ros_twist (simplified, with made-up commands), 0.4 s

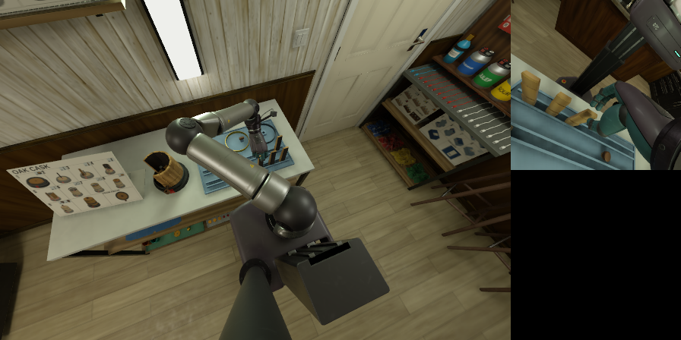R 409 -51 173, 0 0 -100, -100 0 0, 23, tips 15 28 124, 23 66 126, 6 66 126, -10 40 66, -21 39 59. Base. Camera 1 134 918, 41 -15 -90, -35 -94 0

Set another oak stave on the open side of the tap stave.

twist: {linear: {x: 0.000, y: 0.000, z: -0.044}, angular: {x: 0.00, y: 0.00, z: 0.00}}
gripper: {position: 0.008}
thumb: {thumb_x: 0.000, thumb_y: 0.018, thumb_z: 0.000}
index: {index_x: 0.000, index_y: -0.025, index_z: -0.002}
middle: {middle_x: 0.000, middle_y: -0.027, middle_z: -0.001}
ring: {ring_x: 0.000, ring_y: 0.000, ring_z: 0.000}
little: {little_x: 0.000, little_y: 0.000, little_z: 0.000}
cmd_vel: {linear: {x: 0.000, y: 0.000}, angular: {z: 0.000}}
